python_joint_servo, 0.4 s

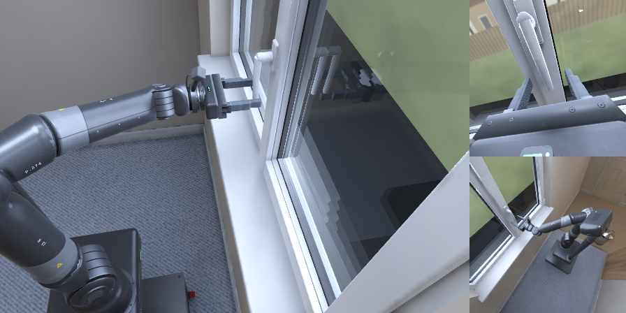R joints -24 -12 19 121 -107 45 119, 514 251 1324, 100 -1 0, -1 -100 -1, 67. Camera 337 -356 1841, 14 62 -77, 98 -19 3
arm.servo_j([-0.418, -0.204, 0.336, 2.112, -1.865, 0.793, 2.083])
arm.gripper.move(0.067)

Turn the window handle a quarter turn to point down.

arm.servo_j([-0.470, -0.347, 0.405, 2.213, -1.719, 0.860, 2.011])
arm.gripper.move(0.110)
